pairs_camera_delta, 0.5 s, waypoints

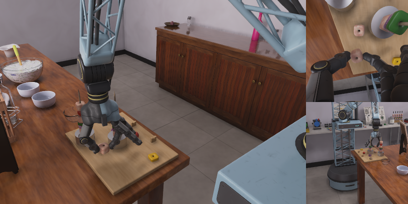R -164 145 781, -1 87 49, 92 -18 35, 28, tips 0 -27 176, 30 112 167, 0 24 178, -30 113 167. Camera 594, 2 -88 -48

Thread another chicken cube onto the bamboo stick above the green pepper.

position x=+25 y=-149 z=-32 rotation rx=-0.4 ry=+4.7 rz=+2.4 grip=-15 thumb thumb_x=+0 thumb_y=+6 thumb_z=-1 index index_x=+0 index_y=-10 index_z=+6 middle middle_x=+0 middle_y=-9 middle_z=-2 ring ring_x=+0 ring_y=-3 ring_z=+2
